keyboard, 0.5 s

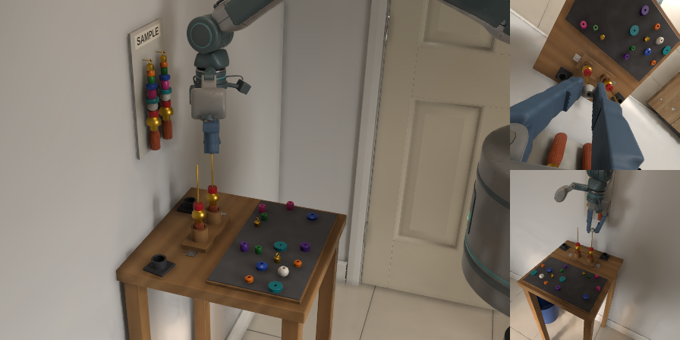R -88 603 1291, 0 100 -9, 2 -9 -100, 20. Base. Camera 1609, 0 45 89, 100 -1 0

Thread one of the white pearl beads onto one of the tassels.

> f50 x5
